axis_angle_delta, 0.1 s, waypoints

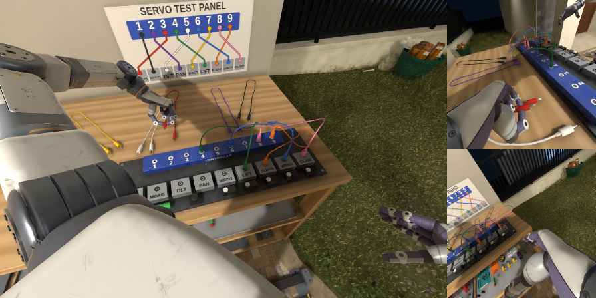R 425 -143 107, -21 82 -53, 98 15 -15, 96, tips 15 -12 123, 21 106 124, 4 106 125, -13 107 122, -28 104 102. L 372 555 32, -29 -37 -88, -79 61 0, 1, tips 17 -35 106, 19 -57 108, 7 -43 67, -10 -40 59, -21 -40 54. Base. Head 40 50. Camera 109 49 526, 49 41 -77, 64 -77 0

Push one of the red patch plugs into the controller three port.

right position: 0.0 0.0 0.0; rotation: -0.95 0.12 0.30 0.4; thumb: 0.0 0.0 0.0
left position: -0.3 -2.5 6.0; rotation: 0.78 -0.63 0.04 0.6; gripper: 0.0; thumb: 0.1 -0.6 -0.2; index: 0.1 0.5 -0.3; middle: 0.0 -0.1 -0.3; ring: 0.0 -0.2 -0.3; little: 0.0 -0.1 -0.2
base: 0.0 0.0 0.0
head: -0.1 -0.1
